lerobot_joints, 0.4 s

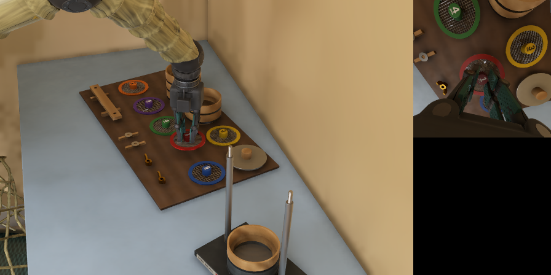R joints 119 17 40 103 -64 -47 -13, 715 -36 73, -1 0 -100, 97 -23 -1, 21. Torso joints 603. Base. Camera 693 -1276 942, 5 81 -58, 100 -6 0
{"j1.pos": 118.5, "j2.pos": 16.7, "j3.pos": 39.7, "j4.pos": 103.1, "j5.pos": -64.2, "j6.pos": -47.4, "j7.pos": -13.1, "grip.pos": 18, "t1.pos": 603.1, "forward.pos": 0.0, "left.pos": 0.0, "turn_left.pos": 0.0}

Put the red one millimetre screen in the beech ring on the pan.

{"j1.pos": 120.1, "j2.pos": 22.8, "j3.pos": 37.7, "j4.pos": 98.9, "j5.pos": -60.9, "j6.pos": -50.9, "j7.pos": -14.5, "grip.pos": 0, "t1.pos": 601.7, "forward.pos": 0.0, "left.pos": 0.0, "turn_left.pos": 0.0}
